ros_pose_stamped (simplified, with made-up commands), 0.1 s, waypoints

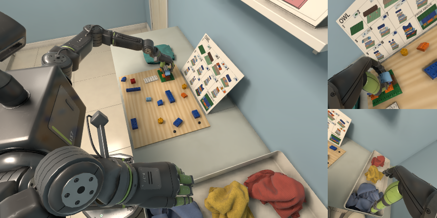R 370 -261 414, 0 0 -100, 100 0 0, 96, tips 15 -12 123, 21 106 124, 4 106 125, -13 107 122, -28 104 102. L 518 504 81, 1 -4 -100, -99 -13 -1, 25, tips 15 -26 124, 24 -66 126, 5 -67 125, -10 -43 56, -22 -42 51. Base. Camera 377 -349 820, 7 59 -80, 99 -16 -3
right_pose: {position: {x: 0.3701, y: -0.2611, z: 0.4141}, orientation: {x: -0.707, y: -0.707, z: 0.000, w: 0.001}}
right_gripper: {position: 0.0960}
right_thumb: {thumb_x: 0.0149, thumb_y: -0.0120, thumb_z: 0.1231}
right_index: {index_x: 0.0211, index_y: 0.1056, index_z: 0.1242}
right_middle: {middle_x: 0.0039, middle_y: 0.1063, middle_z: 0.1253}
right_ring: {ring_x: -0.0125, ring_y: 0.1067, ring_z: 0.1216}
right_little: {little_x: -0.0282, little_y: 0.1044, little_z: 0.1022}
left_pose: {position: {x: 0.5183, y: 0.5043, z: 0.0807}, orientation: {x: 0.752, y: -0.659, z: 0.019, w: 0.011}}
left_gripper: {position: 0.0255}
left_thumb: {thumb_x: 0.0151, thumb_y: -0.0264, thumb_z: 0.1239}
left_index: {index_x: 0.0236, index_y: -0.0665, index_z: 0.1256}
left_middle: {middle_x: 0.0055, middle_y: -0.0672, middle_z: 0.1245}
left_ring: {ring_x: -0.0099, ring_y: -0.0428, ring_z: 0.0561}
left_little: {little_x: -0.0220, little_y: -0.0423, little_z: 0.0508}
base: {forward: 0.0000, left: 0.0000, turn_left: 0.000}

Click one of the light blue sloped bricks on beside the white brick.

right_pose: {position: {x: 0.3702, y: -0.2613, z: 0.4140}, orientation: {x: -0.707, y: -0.707, z: -0.001, w: 0.001}}
left_pose: {position: {x: 0.5175, y: 0.5045, z: 0.0747}, orientation: {x: 0.752, y: -0.658, z: 0.020, w: 0.013}}
left_gripper: {position: 0.0114}
left_thumb: {thumb_x: 0.0190, thumb_y: -0.0568, thumb_z: 0.1122}
left_index: {index_x: 0.0214, index_y: -0.0482, index_z: 0.1195}
left_middle: {middle_x: 0.0052, middle_y: -0.0528, middle_z: 0.1187}
left_ring: {ring_x: -0.0101, ring_y: -0.0427, ring_z: 0.0560}
left_little: {little_x: -0.0216, little_y: -0.0423, little_z: 0.0507}
base: {forward: 0.0002, left: -0.0006, turn_left: -0.001}
